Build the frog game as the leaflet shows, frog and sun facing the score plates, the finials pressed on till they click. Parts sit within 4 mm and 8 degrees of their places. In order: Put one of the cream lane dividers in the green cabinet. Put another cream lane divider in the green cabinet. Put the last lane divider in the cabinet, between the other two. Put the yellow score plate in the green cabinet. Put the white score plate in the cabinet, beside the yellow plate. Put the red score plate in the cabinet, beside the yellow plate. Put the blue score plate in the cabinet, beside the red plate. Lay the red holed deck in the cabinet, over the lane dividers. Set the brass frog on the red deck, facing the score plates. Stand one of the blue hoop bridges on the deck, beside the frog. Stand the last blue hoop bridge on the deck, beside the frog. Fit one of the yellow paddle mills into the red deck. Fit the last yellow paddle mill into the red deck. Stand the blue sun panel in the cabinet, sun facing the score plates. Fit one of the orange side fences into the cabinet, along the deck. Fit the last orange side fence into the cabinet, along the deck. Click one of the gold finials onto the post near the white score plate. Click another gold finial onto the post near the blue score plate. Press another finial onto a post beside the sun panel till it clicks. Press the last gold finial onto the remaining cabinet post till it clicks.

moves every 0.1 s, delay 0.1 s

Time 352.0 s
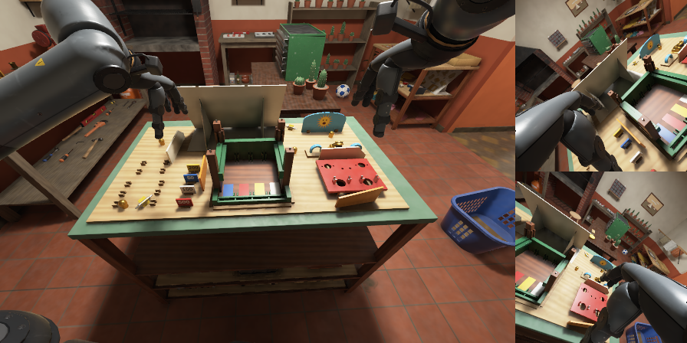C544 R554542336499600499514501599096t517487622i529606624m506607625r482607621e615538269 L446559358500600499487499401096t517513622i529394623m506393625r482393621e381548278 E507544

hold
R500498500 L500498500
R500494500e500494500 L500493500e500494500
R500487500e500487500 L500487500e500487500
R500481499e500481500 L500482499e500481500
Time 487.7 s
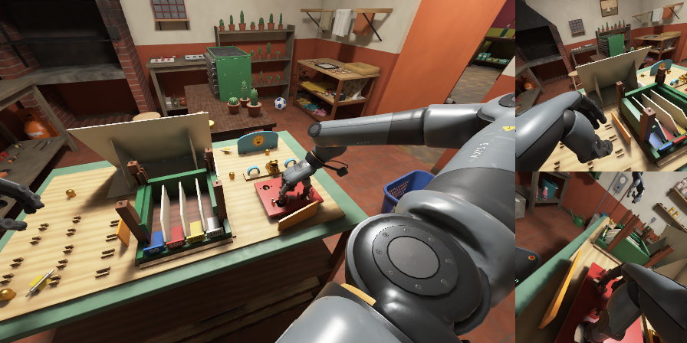C540 R531625366498600499402498480047t517503624i527589625m506544575r487541567e591530311 L386576309541591512530499405030t516476624i526430625m506430625r487460566e379540189 E461540

R500510500
hold
hold
Rt500502500i500499500
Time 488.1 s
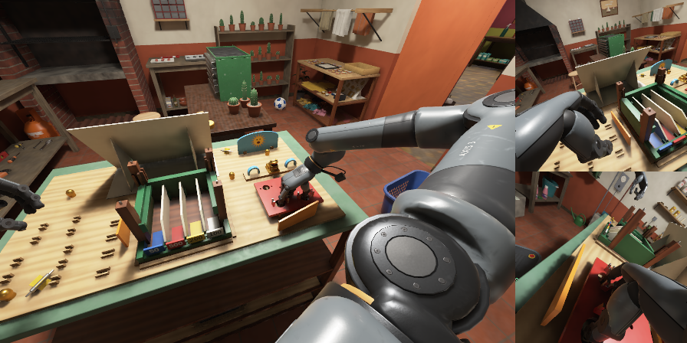C539 R531628366498600500402498481046t517503624i527589625m506544575r487541567e591530312 L386576309541591512530499405030t516476624i526430625m506430625r487460566e379540190 E461540

Rt500504500i500496500
Rt500504500
Rt500504500i500496500
Rt500503500i500496500
Rt500503500i500496500
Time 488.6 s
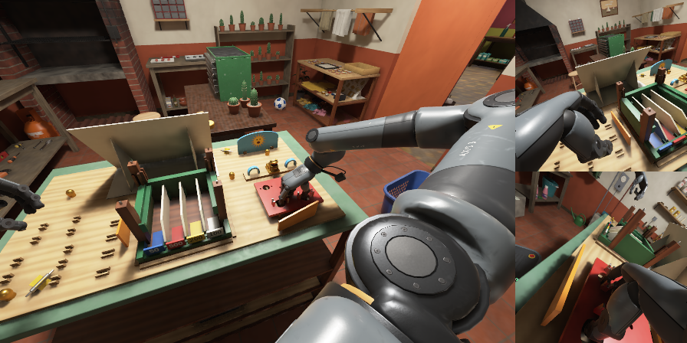C539 R531628366498600500402498480039t517508624i527584625m506544575r487541567e591530312 L386576309541591512530499405030t516476624i526430625m506430625r487460566e379540190 E461540

Rt500503500i500496500
Rt500503500i500495500
Rt500503500
Rt500503500i500495499
Rt501516498i499484497m500500498r500500497
Rt502528495i498473493m500500497
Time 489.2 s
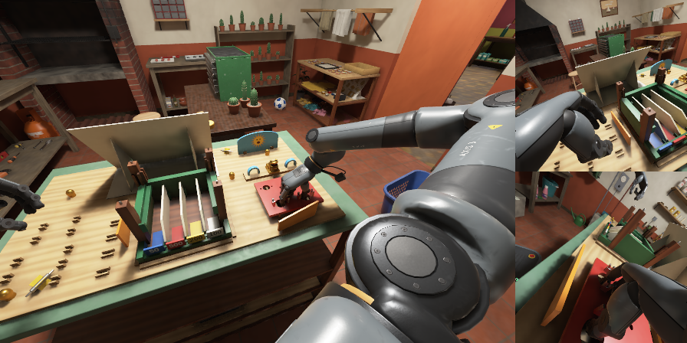C539 R531628366498600500402498481034t517511624i526579625m506544574r487541566e591530312 L386576309541591512530499405030t516476624i526430625m506430625r487460566e379540190 E461540

R500498500t503532493i498470492m500500497r500500497
R500492499t503532492i498472491m500500497r500500497
R500485499t503529492i498474492m500500497r500500497
R500482500t504528493m500500497r500500497
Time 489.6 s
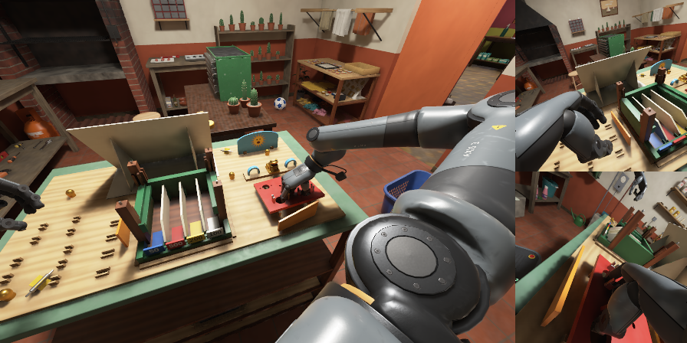C540 R531626366498600499402498481021t516520622i526571623m506544571r487541563e591530311 L386576309541591512530499405030t516476624i526430625m506430625r487460566e379540189 E461540

R500482500m500500497r500500497
R500488500
Ri498473492m500500497r500501497
R500499500
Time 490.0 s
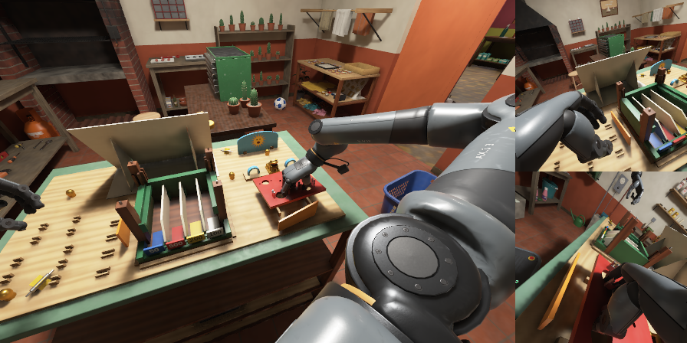C539 R531621366498600499402498480021t515520622i526571623m506544568r487541559e593529308 L386576309541591512530499405030t516476624i526430625m506430625r487460566e379540190 E461540

hold
R500496499m500500497r500501499
R500482499
R499466500
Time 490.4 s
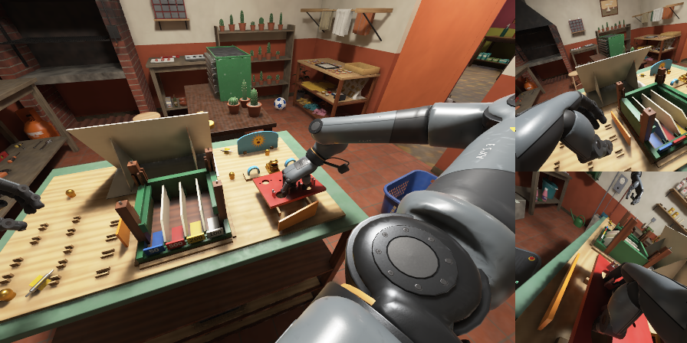C540 R531619366499600499402498481021t515520622i526571623m506545565r487542557e593529308 L386576309541591512530499405030t516476624i526430625m506430625r487460566e379540189 E461540

R497451499e511501482
R492441498501500500500
R484440496502500499500
R475445493502500498500
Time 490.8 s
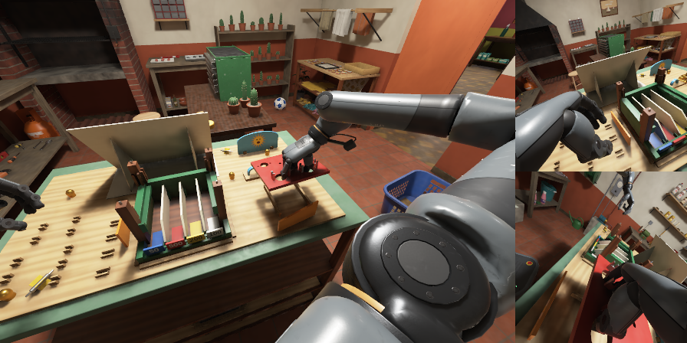C539 R527595365499600501402499481021t515520622i526571623m506545564r486542557e597529300 L386576309541591512530499405030t516476624i526430625m506430625r487460566e379540190 E461540

R464452491502500498500 L499500500
R454461490503500498500
R446473487503501497500
R442483486504501497500
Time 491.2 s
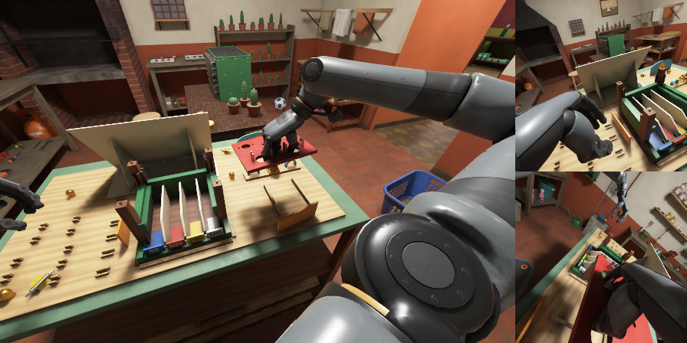C540 R512579362502600504402503481021t515520622i526571623m506545564r486542557e596528303 L386576309541591512530499405030t516476624i526430625m506430625r487460566e379540190 E461540

R440491485504500497500
R439496485504500497500
R439499485504501497500
R439500485504501498500e461494532
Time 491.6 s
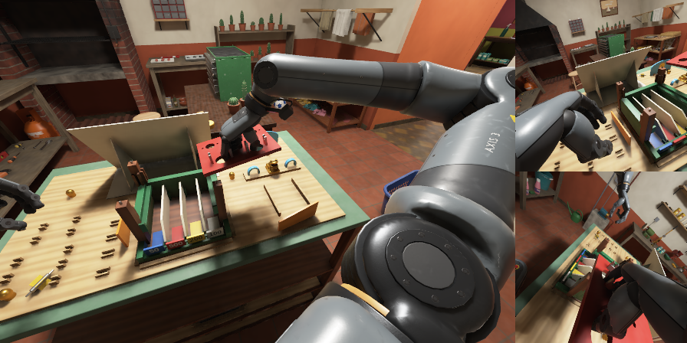C540 R482575355509599510402511483021t515520622i526571623m506545564r486542557e581525320 L386576309541591512530499405030t516476624i526430625m506430625r487460566e379540190 E461540

R439500486505501498500t507528493m500500499r500501499e456493530
R438499486505500498500e450494528
R438500485504500497500e445495525
R442502486504501497500e445495519
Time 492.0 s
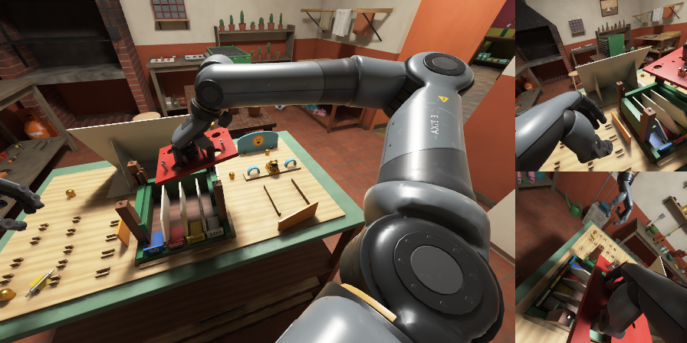C540 R456575349514598515403517484022t517520622i526571623m506545564r486543556e560523332 L386576309541591512530499405030t516476624i526430625m506430625r487460566e379540190 E461540

R459512490504501498500
R478521495
R493516499
R500506501
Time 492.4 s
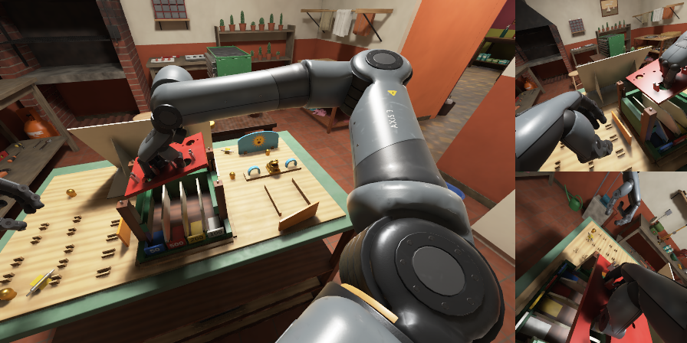C540 R443582347517597518403520485022t517520622i526572623m506545564r486543556e548523336 L386576309541591512530499405030t516476624i526430625m506430625r487460566e380540190 E461540

hold
Rt504528493
hold
hold
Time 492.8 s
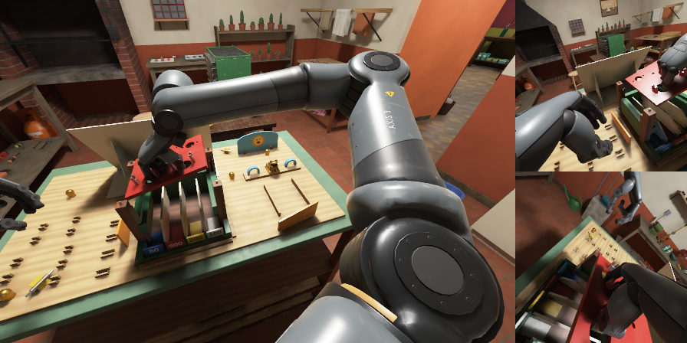C539 R443582347516597518403519485022t517520622i526572623m506545564r486543556e548524336 L386576309541591512530499405030t516476624i526430625m506430625r487460566e379540190 E461540

hold
hold
hold
R499502500500499500500
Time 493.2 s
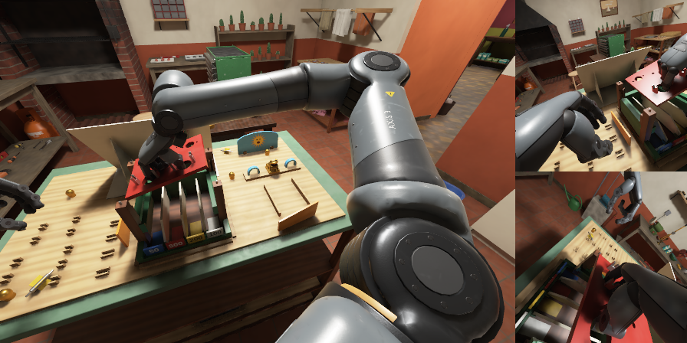C540 R443582347516597518403519485022t516520622i526572623m506545564r486543556e548524336 L386576309541591512530499405030t516476624i526430625m506430625r487460566e379540189 E461540

R499504501500498500500
R499503501
R500502500
R500510499
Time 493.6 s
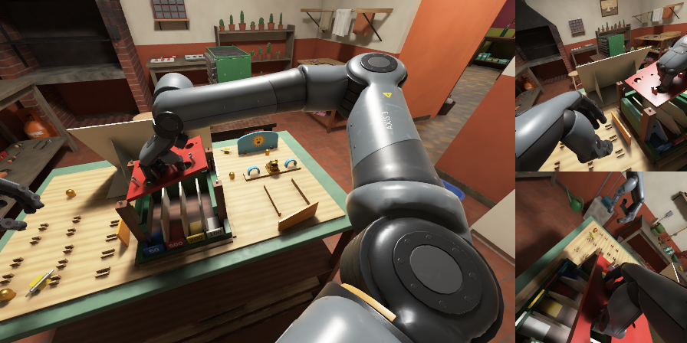C540 R443584347516597518403519483022t516520622i526572623m506545564r486543556e547524336 L386576309541591512530499405030t516476624i526430625m506430625r487460566e379540189 E461540

R500521499
R500527500
R500528500
R500526500e497506502
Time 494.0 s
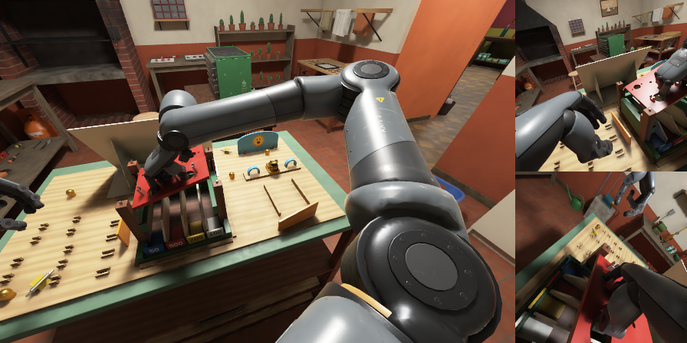C540 R443595347516597518403519484022t516520622i526572623m506545564r486543556e547528338 L386576309541591512530499405030t516476624i526430625m506430625r487460566e379540189 E461540

R500524499500500501500
R500519499500500502500
R500516500500500503500
R500513501499500505500
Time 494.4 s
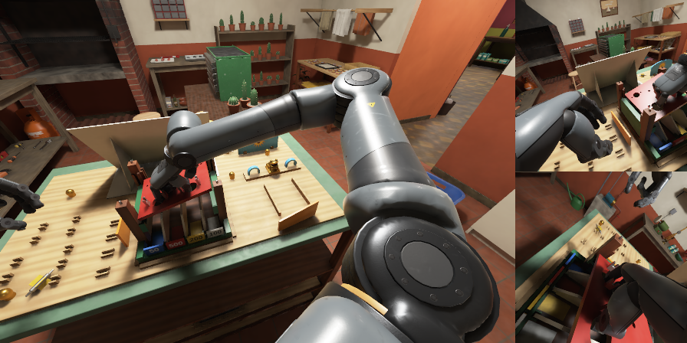C539 R443604347514597518403517483022t516520622i526572623m506545564r486543556e546531339 L386575309541591512530499405030t516476624i526430625m506430625r487460566e379540190 E461540

R501512500498500507500
R501510500497500509500
R500510500497500509500
R500509500497500509500
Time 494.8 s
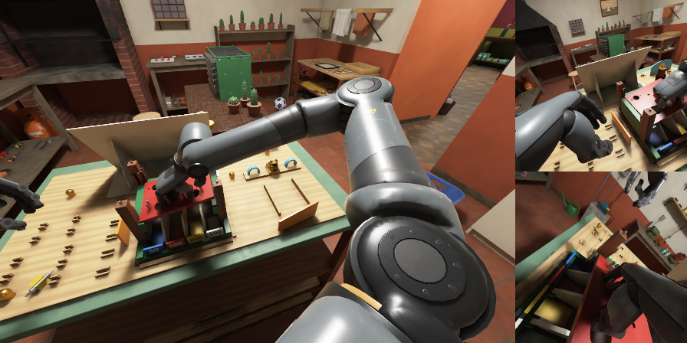C540 R442609347503599513402505483022t516520622i526572623m506545564r486543556e550535339 L386575309541591512530499405030t516476624i526430625m506430625r487460566e379540190 E461540

R500509500497500509500
R500508500498500507500
R501507500499500505500
hold
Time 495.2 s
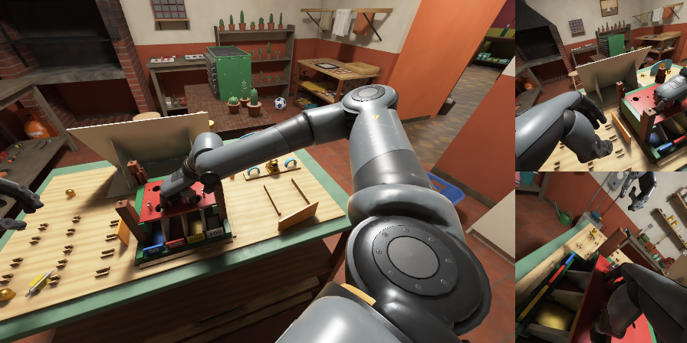C540 R442614347493599510402494483022t516520622i526571623m506545564r486543556e553538339 L386575309541591512530499405030t516476624i526430625m506430625r487460566e379540189 E461540

Rt504528492i498473492
hold
hold
R500499500
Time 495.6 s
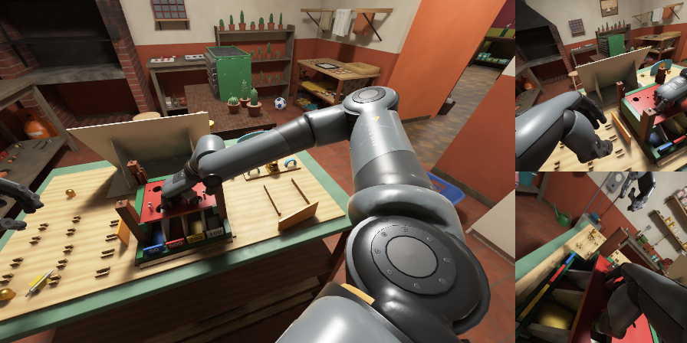C540 R442614347492599510402494483021t516521622i526572623m506545564r486543556e554538339 L386575309541591512530499405030t516476624i526430625m506430625r487460566e379540190 E461540

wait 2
R500500500t503521496i498480495
Rt501507499i499493499
Rt500499500i500500501
Ri500501500
Rt500499500i500501500
Rt500499500i500501500
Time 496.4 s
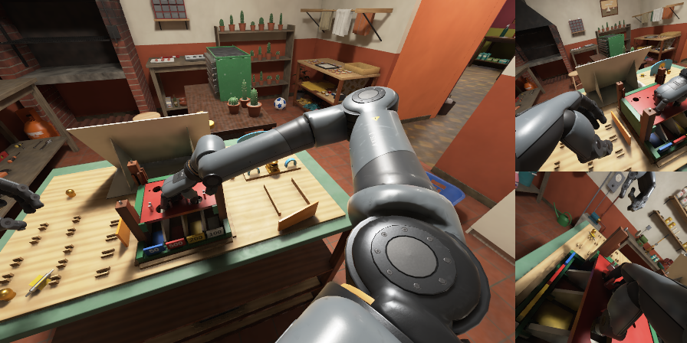C539 R442614348492599510402494483026t515517622i526575624m506545564r486543556e554538339 L386575309541591512530499405030t516476624i526430625m506430625r487460566e379540190 E461540

Rt500498500i500502500
hold
hold
hold
Ri500499500
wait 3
Rt500499500i500501500m500500501
R500499500499499499500t501492501i501508501m500500503r500498504
R500497500497499498500t501488501i501513501m500499509r500497506
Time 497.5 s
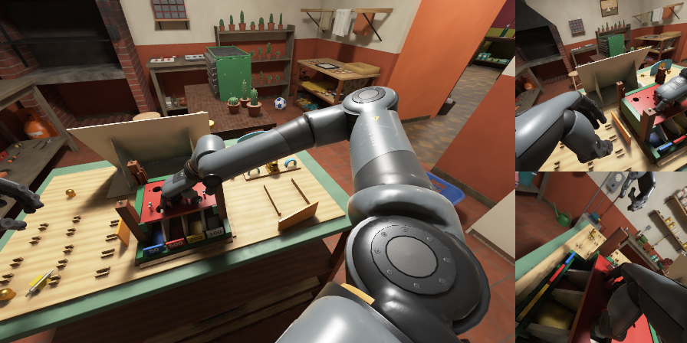C539 R442614348492599509402494483031t516514622i526578624m506545565r486543557e553538339 L386575309541591512530499405030t516476624i526430625m506430625r487460566e379540190 E461540

R500495500497499498500t501489501r500499506
R500495500497499498500m500500507r500499506
R500495501496499497500i500502500m500500504r500499505
R500494501496499497500i500501500e493496501
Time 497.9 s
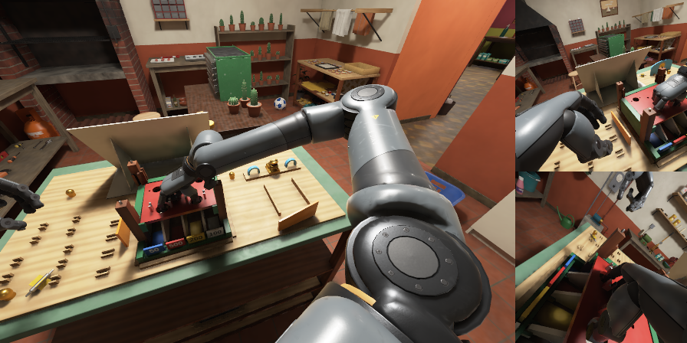C539 R442612347495600505402496482047t516503623i527589625m506544573r487541564e552537339 L386575309541591512530499405030t516476624i526430625m506430625r487460566e379540190 E461540

R500495500496499497500e493496501
R500494500497499498500t501504500i500496500
R500483500t500506500i499494500
R502469502
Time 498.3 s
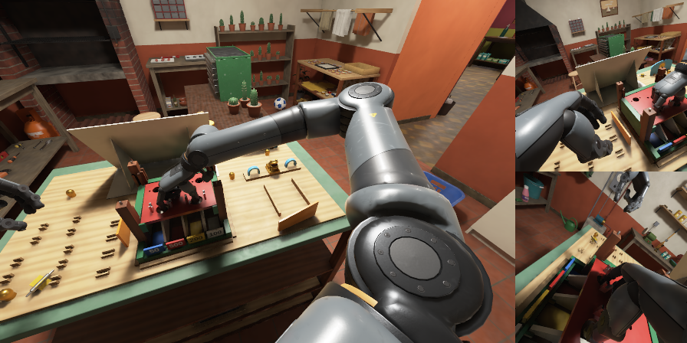C539 R442610347499600500402499480045t517504623i527587625m506544575r487540566e550536339 L386576309541591512530499405030t516476624i526430625m506430625r487460566e379540190 E461540

R510462508501500500500t500505500i500495500
R520463516502499500500
R532479527503499500500t501511500i499488499m500500498r500501498
R541497535503499500500t501512500i499488499m500500497r500500497e528497489
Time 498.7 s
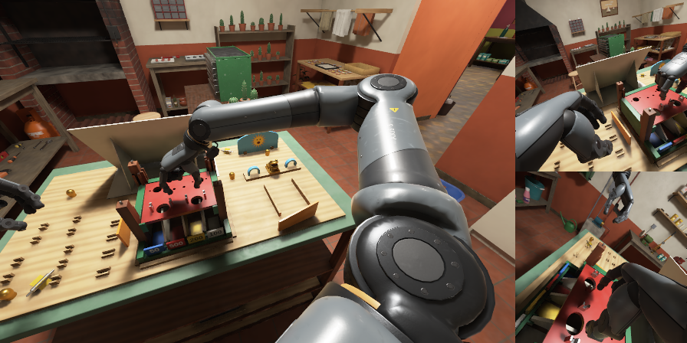C539 R448594353498600502402498479036t517510623i527581625m506544575r487540566e556532337 L386576309541591512530499405030t516476624i526430625m506430625r487460566e379540190 E461540

R546506539504498500500t500499500i500502500m500500501r500500501e526499489
R545506539504498501500t499495500m500500502e523499489
R545506539504498501500
R545506538504498500500
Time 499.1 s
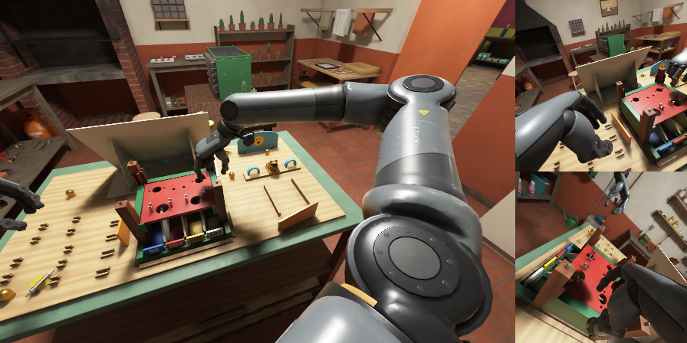C539 R470596371496600508403498477033t517512623i527581625m506544575r487540567e569531331 L386576309541591512530499405030t516476624i526430625m506430625r487460566e379540190 E461540

R546506538504498500500
R546506539505498500500
R545506539505498500500
R544506538504498501500
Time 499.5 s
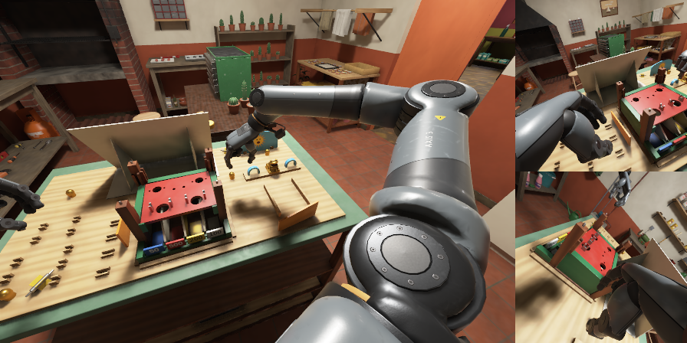C540 R488599386496599514403499474034t517512623i527581625m506544575r487540567e574532328 L386576309541591512530499405030t516476624i526430625m506430625r487460566e379540190 E461540

R545506538504499501500
R545506538504499501500
R544508538504498500500e494505505
R540513535504498500500e491507507
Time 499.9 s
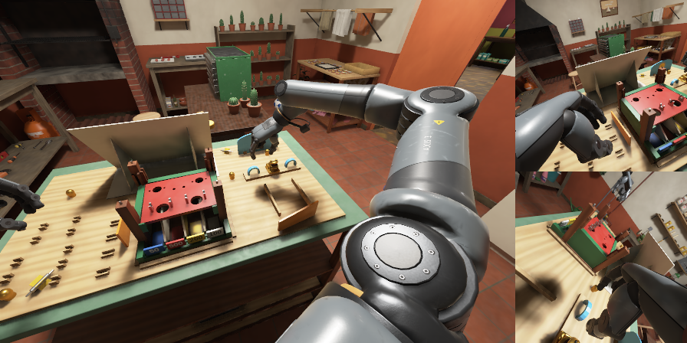C539 R510602404494598520404500471034t517512623i527581625m506544575r487540567e574535329 L386575309541591512530499405030t516476624i526430625m506430625r487460566e379540190 E461540

R527521523503499500500e492509507
R513528510e494510506
R504519503501500500500
R500507501
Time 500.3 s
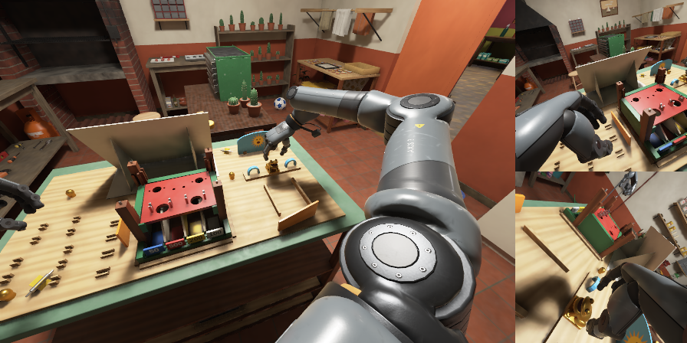C540 R518611410493597522405500470034t517512623i527581625m506544575r487540567e572538331 L386576309541591512530499405030t516476624i526430625m506430625r487460566e379540189 E461540

hold
hold
hold
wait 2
Rt500499501i500501501
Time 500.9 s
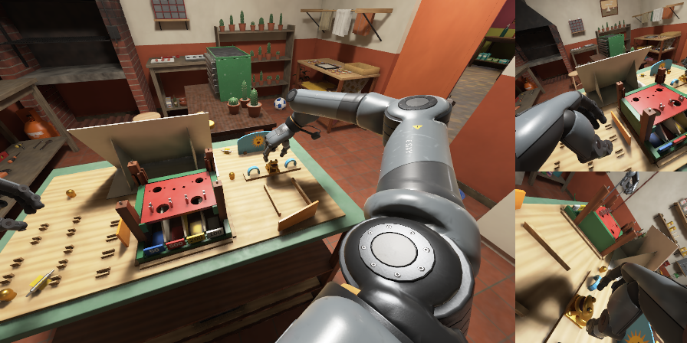C539 R518612411493597523405500470035t517511623i527582625m506544575r487540567e572539331 L386576309541591512530499405030t516476624i526430625m506430625r487460566e379540190 E461540

Rt500494501i501507501m500501511
Rt500486501i501514501m500511531
Rt500480499i502521499m500539546
Rt500482497i501515498m500560536
Ri501510498m500545518
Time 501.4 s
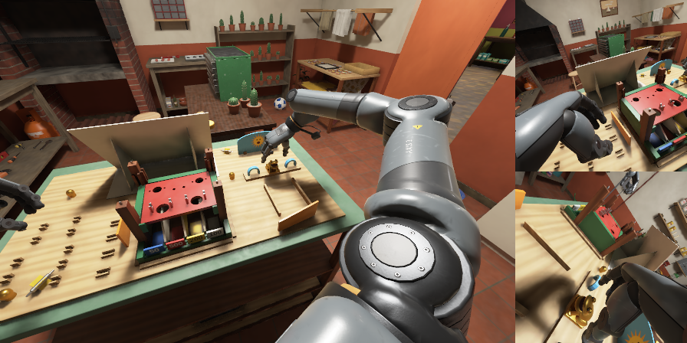C539 R518612411493597523405500470081t516492623i529602625m506577622r487540567e572539331 L386576309541591512530499405030t516476624i526430625m506430625r487460566e379540190 E461540

Rm500526502
Rm500511499
Ri500501500
Rm500504500
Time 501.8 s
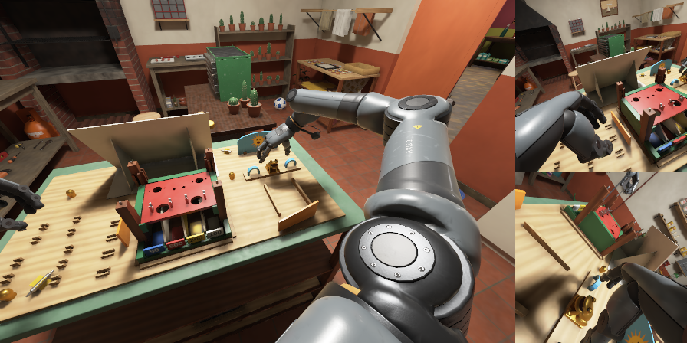C539 R518612411493597523405500470096t516488622i529606623m506605624r487540567e572539331 L386576309541591512530499405030t516476624i526430625m506430625r487460566e379540190 E461540

hold
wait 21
Rt500510502i500496501m500496500
R500501500t500516502i499491501m500491500
Rt500518501i499489500m500488500
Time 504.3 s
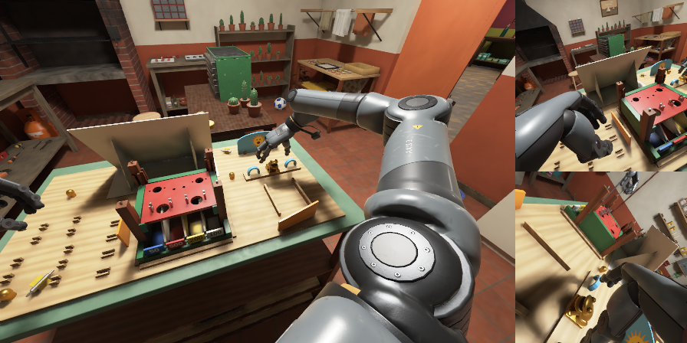C539 R518612411493597523405500470094t516492623i529602625m506605624r487540567e572539331 L386576309541591512530499405030t516476624i526430625m506430625r487460566e379540190 E461540

R500501499t500514500i499491499m500488500
R500501499t500506500i499492499m500488500
R501502500t500505500i499489500m500488500
R500502500t501508500i500497500m500499500
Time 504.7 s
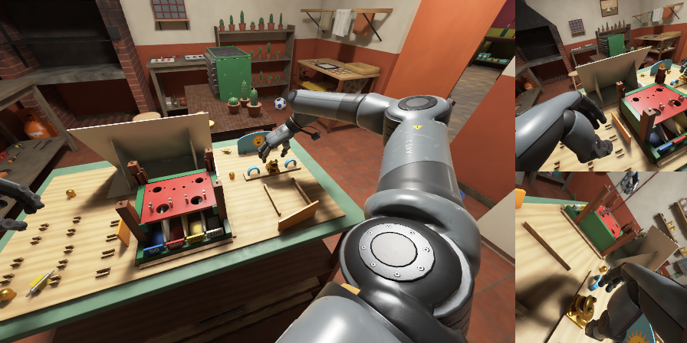C539 R518612411493597523405500470062t516508623i527587625m506587624r487540567e572539331 L386576309541591512530499405030t516476624i526430625m506430625r487460566e379540190 E461540

R500503500t501520498i500494500m500496499r500500498
R500505499500499499500t500501500i500497500m500496500r500500499
R500507499t500510499i499491500m500491499r500500499
R500511500t500491501i500499500m500498501r500500501
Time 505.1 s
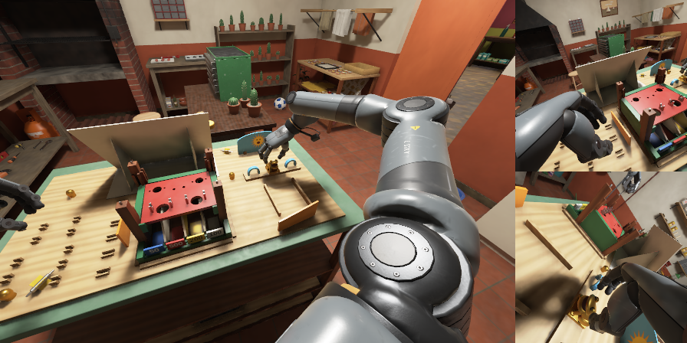C539 R518614410493597523405501469047t517519623i527582625m506583624r487540566e571540332 L386576309541591512530499405030t516476624i526430625m506430625r487460566e379540190 E461540

R501515500
R500518500
R500518500
R500511500
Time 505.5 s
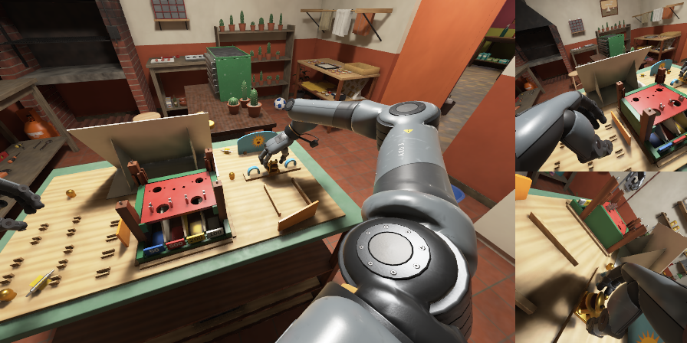C540 R518622410494597523405501469053t517512624i527581625m506582625r487540567e570543333 L386576309541591512530499405030t516476624i526430625m506430625r487460566e379540190 E461540

hold
hold
Rt500503500i500497500m500497500
Rt500505500i500495500m500495500
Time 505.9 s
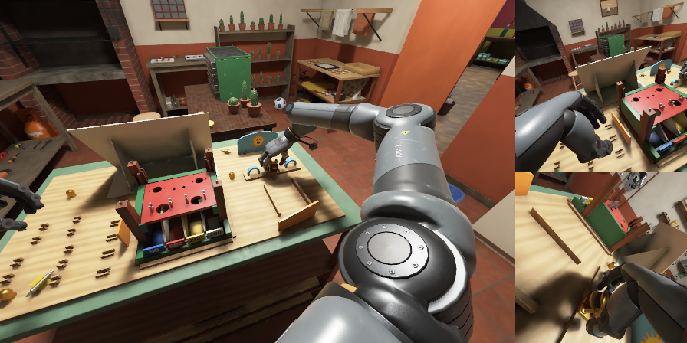C539 R518623410494597523405501469052t517512624i527581625m506582625r487540567e570544333 L386576309541591512530499405030t516476624i526430625m506430625r487460566e379540190 E461540

Rm500495500
Rt500504500i500495500m500494500
Rt500504500i500495500m500494500
Rt500504500i500495500m500497500
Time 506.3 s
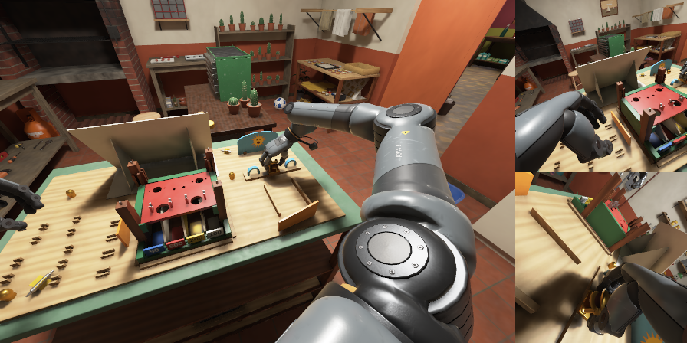C539 R518623410494597523405501469041t517517624i526575625m506576625r487540567e570544333 L386576309541591512530499405030t516476624i526430625m506430625r487460566e379540190 E461540

Rt500499500i500495500m500500499
Rt500507499i500497499m500495498
Rt501522495i499491498m500488496r500500498
Rt503536489i499484496m500482494r500500497
R500499500t504538487i499482495m500481494
R500490500t504538487i498480495m500480494r500500497
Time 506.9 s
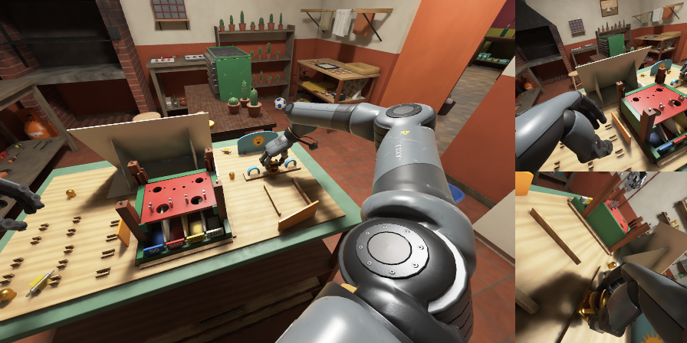C539 R518623410494597523405501469036t517520623i526573624m506574624r487540564e570544333 L386576309541591512530499405030t516476624i526430625m506430625r487460566e379540190 E461540

R500483500r500500497
R500485500m500480493
R500492499t504538486r500500497
R500496499
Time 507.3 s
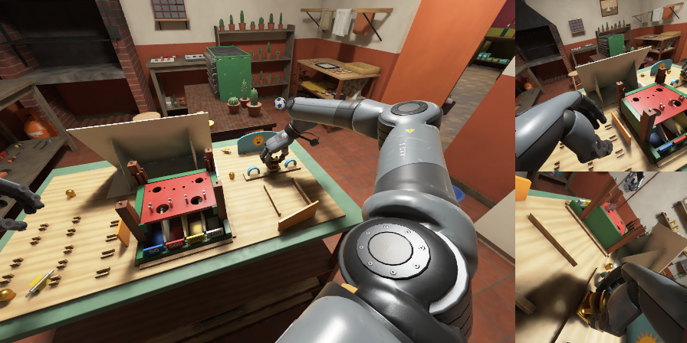C540 R518618410494597523405501469036t517520624i526572625m506573625r487540561e571542332 L386576309541591512530499405030t516476624i526430625m506430625r487460566e379540189 E461540

hold
R499496500r500501498
R498483498
R497467495
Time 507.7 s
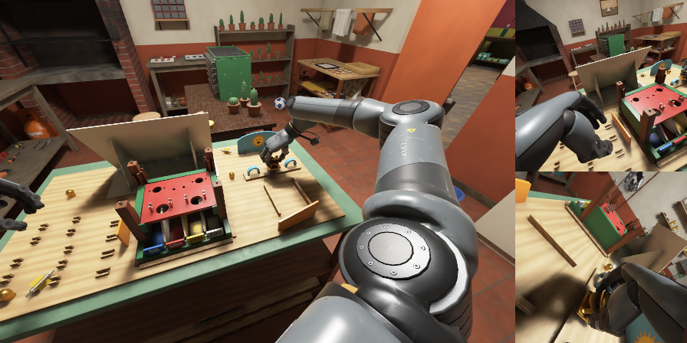C540 R518617410494597523405501469036t517520624i526572625m506573625r487541559e571541331 L386576309541591512530499405030t516476624i526430625m506430625r487460566e379540189 E461540

R490457486r500501498
R481455475
R473465464
R468478457
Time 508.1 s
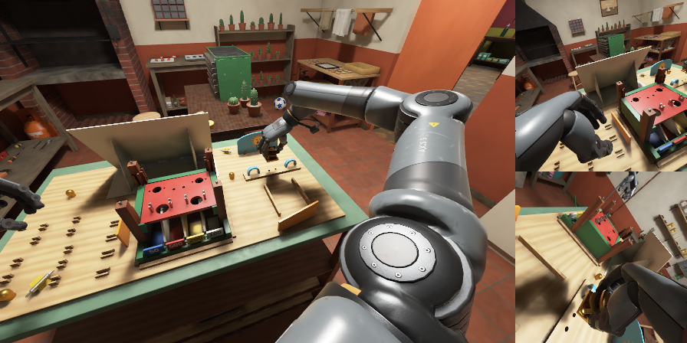C540 R512600403494597523405501470036t517520624i526572625m506573625r487542556e578533326 L386576309541591512530499405030t516476624i526430625m506430625r487460566e379540189 E461540

R464488454
R462491454
R459491455501499500500
R456491459
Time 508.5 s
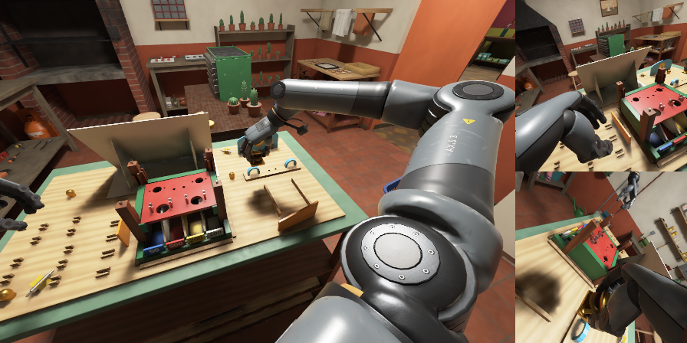C540 R498595386494597523405501470036t517520624i526572625m506573625r487542556e582531322 L386576309541591512530499405030t516476624i526430625m506430625r487460566e379540190 E461540

R452491465e489497508
R449491470
R445490475
R444491479
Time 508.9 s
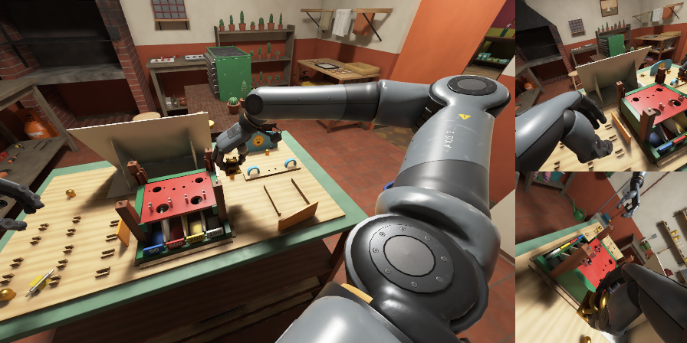C540 R474591370494597524405502469036t517520624i526572625m506573625r487542556e574530327 L386576309541591512530499405030t516476624i526430625m506430625r487460566e379540190 E461540

R443490484
R443491487501499501500e459502520
R444496488e457501517
R449501489
